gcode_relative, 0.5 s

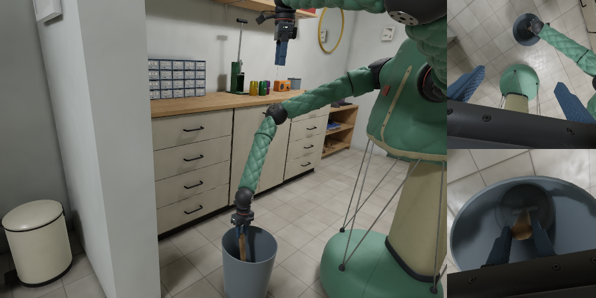R 715 27 308, 0 0 -100, -77 -63 0, 32. L 629 119 1129, 0 0 -100, 0 -100 0, 110. Camera 756 1096 1132, 6 -94 -33, -100 -8 4

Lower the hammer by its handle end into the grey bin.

T1 G91 G1 X29.5 Y-35.4 Z-14.9 A0.0 B0.0 C0.0 S1.0
T2 G91 G1 X0.6 Y0.4 Z-0.3
